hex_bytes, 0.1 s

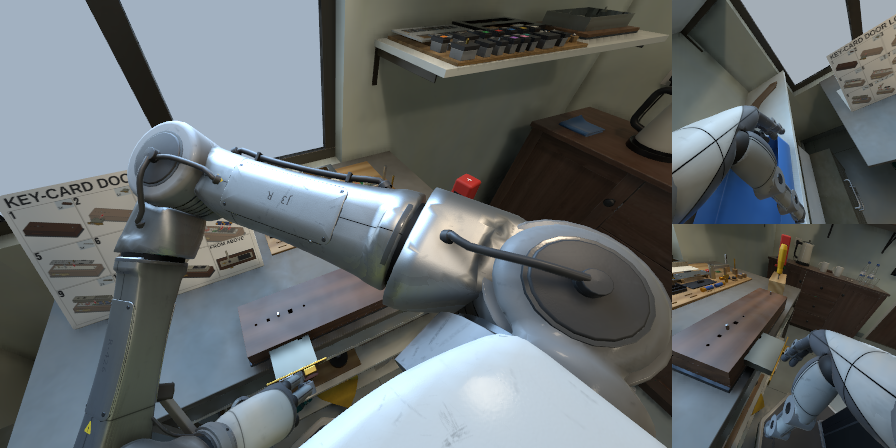R -111 542 105, -14 94 31, 92 1 39, 91, tips 10 -3 133, 26 104 136, 7 105 136, -11 43 71. L -618 195 -126, 0 100 0, 63 0 -78, 104, tips 9 10 133, 25 -112 135, 7 -113 135, -11 -113 131. Base. Head -39 46. Camera 582, 0 72 70, 100 0 0

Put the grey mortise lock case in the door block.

85D7FF81D8008008001DE8008008008008008008008008008008008007F8808801800800800000800800800800800800800800800800800800800800800800800
